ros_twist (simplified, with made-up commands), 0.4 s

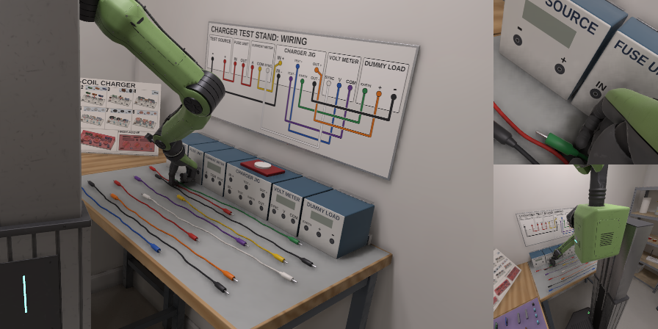R 249 -487 -4, 9 8 -99, 37 -93 -4, 5, tips 17 33 105, 18 62 107, 6 43 74, -10 40 66. Base. Camera -1030 17 536, 82 -49 -31, -48 -87 11

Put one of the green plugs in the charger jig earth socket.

twist: {linear: {x: 0.000, y: 0.000, z: 0.000}, angular: {x: 0.00, y: 0.00, z: 0.00}}
gripper: {position: 0.000}
thumb: {thumb_x: 0.001, thumb_y: 0.010, thumb_z: 0.000}
index: {index_x: 0.000, index_y: -0.010, index_z: 0.000}
middle: {middle_x: 0.000, middle_y: 0.000, middle_z: 0.000}
ring: {ring_x: 0.000, ring_y: 0.000, ring_z: 0.000}
cmd_vel: {linear: {x: 0.000, y: 0.000}, angular: {z: 0.000}}
